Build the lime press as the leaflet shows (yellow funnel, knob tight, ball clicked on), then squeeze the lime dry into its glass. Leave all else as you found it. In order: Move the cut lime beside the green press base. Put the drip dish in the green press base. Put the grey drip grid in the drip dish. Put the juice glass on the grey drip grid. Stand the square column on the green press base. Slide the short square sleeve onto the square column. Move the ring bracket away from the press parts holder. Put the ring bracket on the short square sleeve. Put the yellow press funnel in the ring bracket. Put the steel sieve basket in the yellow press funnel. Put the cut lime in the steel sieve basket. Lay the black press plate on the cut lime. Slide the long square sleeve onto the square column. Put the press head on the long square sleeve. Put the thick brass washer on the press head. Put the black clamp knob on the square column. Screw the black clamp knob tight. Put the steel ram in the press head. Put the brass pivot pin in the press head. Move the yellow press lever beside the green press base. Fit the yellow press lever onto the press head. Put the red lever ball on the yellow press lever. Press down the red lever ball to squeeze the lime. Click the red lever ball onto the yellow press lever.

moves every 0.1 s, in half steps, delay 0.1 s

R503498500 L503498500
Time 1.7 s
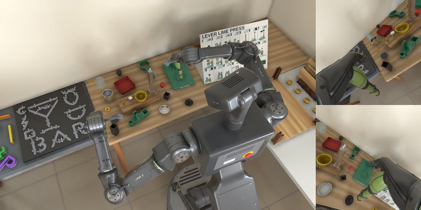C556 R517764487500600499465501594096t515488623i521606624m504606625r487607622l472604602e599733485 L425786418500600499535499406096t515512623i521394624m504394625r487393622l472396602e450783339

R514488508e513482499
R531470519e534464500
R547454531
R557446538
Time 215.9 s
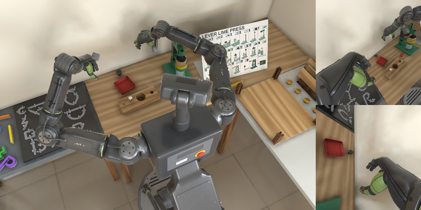C556 R473773534508594533402502519062t515508625i523585626m506585626r490540566l479539559e563743491 L426723448525597504516500401035t516479625i521428625m505428625r487428622l473425609e388733382

R426560481511484502500t500502500m500498500
R427562480511486502500t500500499m500501500
R430566482511486502500t500502500i500499500m500499500
R430566484511486502500t500499500i500501500m500501500
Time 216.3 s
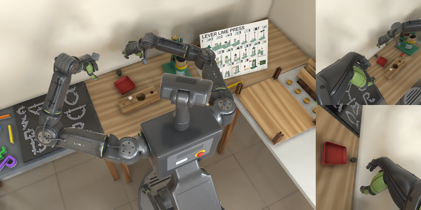C556 R456787530503591540400500507060t515509625i523584626m506584625r490540566l479539559e551750490 L426723448525597504516500401035t516479625i521428625m505428625r487428622l473425609e388733382

R430568484511486502500i500501500
R432564483511486502500
R439556484509486502500
R454542488506490501500
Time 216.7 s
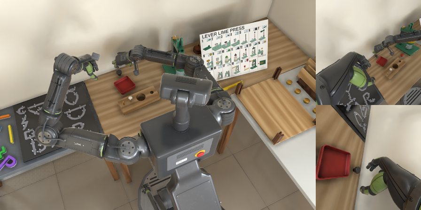C556 R439802526498588547400500496061t515509625i523585626m506584625r490540566l479539559e537758486 L426723448525597504516500401035t516479625i521428625m505428625r487428622l473425609e388733382

R471528492504494501500
R488510495
hold
hold
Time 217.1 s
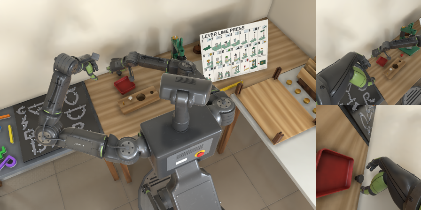C556 R432809525495587550400500491061t515509625i523585626m506585625r490540566l479539559e530761482 L426723448525597504516500401035t516479625i521428625m505428625r487428622l473425609e388733382

hold
R502498500
hold
hold
hold
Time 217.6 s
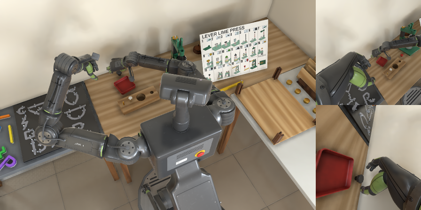C556 R432809525495587550400499491061t515509625i523585626m506585625r490540566l479539559e530761482 L426723448525597504516500401035t516479625i521428625m505428625r487428622l473425609e388733382

hold
hold
hold
R504496499
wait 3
R503510503500498500500t500503500i500496500m500495500
R502524510498498499500
R501528512t500504500i500496500m500495500
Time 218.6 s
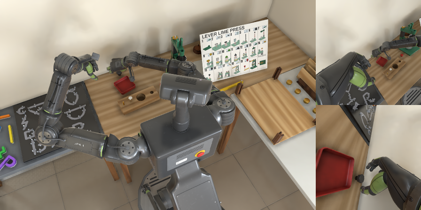C556 R432811525495587549400500490058t515510625i523583626m506582625r490540566l479539559e530762482 L426723448525597504516500401035t516479625i521428625m505428625r487428622l473425609e388733382

R501524512t500503500i500496500m500495500
R501524512500498500500t500504500i500495500m500495500
R500520510i500495500m500495500
R502516508500500500500t500504500i500494500m500495500
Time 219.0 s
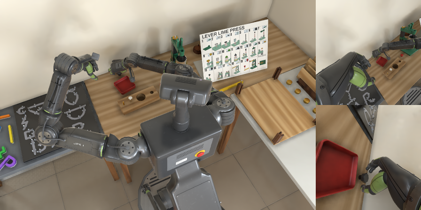C556 R431817529495587548401500489048t515514625i523578626m506576625r490540566l479539559e527765479 L426723448525597504516500401035t516479625i521428625m505428625r487428622l473425609e388733382

R503510505t500504500i500494500m500495500
R503504503t500504500i500494500m500495500
Rt500505500i500494500m500495500
Rt500505500i500494500m500495500
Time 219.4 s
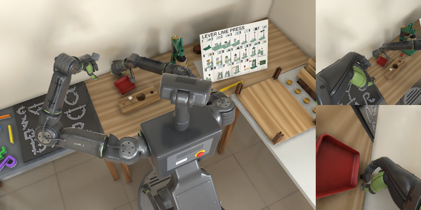C556 R431819530495587548401500490037t515518625i523571626m506570625r490540566l479539559e525766478 L426723448525597504516500401035t516479625i521428625m505428625r487428622l473425609e388733382

Rt500506500i500493500m500495500
Rt500503500i500493500m500495500
Rt500506499i500497499m500498499
Rt501516496i499494497m500495497r500500498l500500498
